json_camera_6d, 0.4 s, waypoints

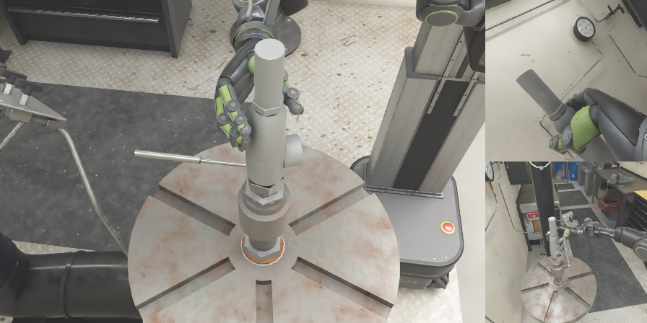R 32 -55 618, 53 75 -40, -85 44 -29, 61, tips 16 11 114, 25 88 113, 7 89 114, -11 89 112, -28 88 95. Camera 868, -2 -56 -83
{"arm": {"position": [0.032, -0.055, 0.618], "rotation": [0.043, -0.494, -0.869, -0.846, 0.444, -0.294], "gripper": 0.061, "thumb": [0.016, 0.011, 0.114], "index": [0.025, 0.088, 0.113], "middle": [0.007, 0.089, 0.114], "ring": [-0.011, 0.089, 0.112], "little": [-0.028, 0.088, 0.095]}}

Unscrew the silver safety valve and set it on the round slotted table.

{"arm": {"position": [0.032, -0.055, 0.618], "rotation": [-0.008, -0.477, -0.879, -0.995, 0.091, -0.040], "gripper": 0.061, "thumb": [0.016, 0.012, 0.114], "index": [0.025, 0.087, 0.113], "middle": [0.006, 0.089, 0.114], "ring": [-0.011, 0.089, 0.112], "little": [-0.028, 0.089, 0.096]}}
